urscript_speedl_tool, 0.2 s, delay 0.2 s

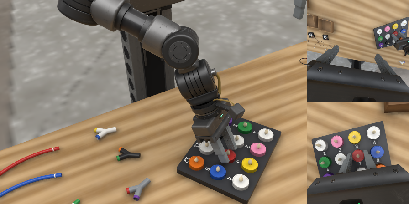R 132 634 538, 36 90 -23, -54 0 -84, 36. L 351 361 722, 0 100 0, -90 0 -43, 110. Camera 671, -5 65 76, 100 8 0

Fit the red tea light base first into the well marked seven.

speedl(in_tool([0.000, 0.000, 0.000, 0.00, 0.00, 0.00]), a=5) # right
rq_move(138) # right
speedl(in_tool([0.000, 0.000, 0.000, 0.00, 0.00, 0.00]), a=5) # left
rq_move(0) # left
